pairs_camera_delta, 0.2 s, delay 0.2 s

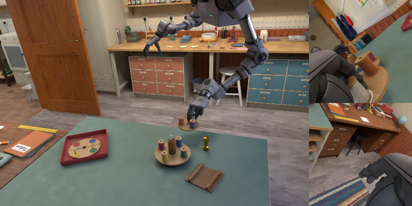R -9 -361 1801, 9 89 45, -97 18 -16, 96, tips 15 -12 123, 26 105 124, 5 106 125, -16 106 122, -40 102 103. L 205 92 1301, -18 98 12, 59 1 81, 29, tips 15 -24 124, 22 -68 125, 5 -67 125, -12 -42 56, -27 -39 52. Base. Camera 763, -9 -89 -45

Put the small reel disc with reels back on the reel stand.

R: position x=+0 y=+0 z=+0 | L: position x=-53 y=-10 z=-82 rotation rx=-0.6 ry=-7.1 rz=-3.8 grip=-15 thumb thumb_x=+1 thumb_y=-13 thumb_z=-3 index index_x=-1 index_y=+6 index_z=-1 middle middle_x=+0 middle_y=+7 middle_z=-2 ring ring_x=+0 ring_y=+0 ring_z=+0 little little_x=+0 little_y=+0 little_z=+0
